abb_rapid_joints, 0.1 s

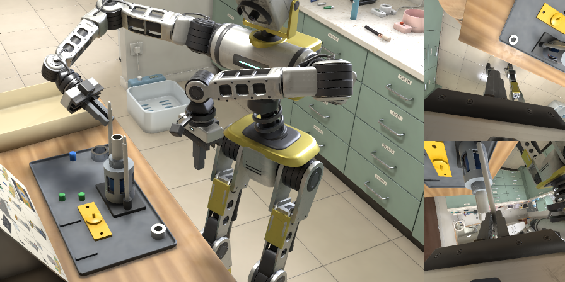R joints 109 71 -122 91 -21 75 82, 407 -256 1069, -12 86 -49, -99 -13 0, 10. L joints 121 25 -114 104 -65 76 -122, 408 76 1080, 0 1 -100, -21 -98 -1, 0. Torso joints 463. Camera 1332 833 1909, -66 -52 -54, -64 77 4
T_ROB_R: MoveAbsJ [108.5,71.4,-122.2,90.9,-21.3,74.8,81.6], vmax, fine, tool0;
T_ROB_R: g_MoveTo 10.4;
T_ROB_L: MoveAbsJ [120.9,24.8,-113.7,103.6,-64.8,75.9,-122.1], vmax, fine, tool0;
T_ROB_L: g_MoveTo 0.0;
Set_torso [463.5];

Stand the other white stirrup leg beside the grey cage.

T_ROB_R: MoveAbsJ [107.2,71.0,-122.3,90.4,-21.1,74.2,80.2], vmax, fine, tool0;
T_ROB_R: g_MoveTo 0.2;
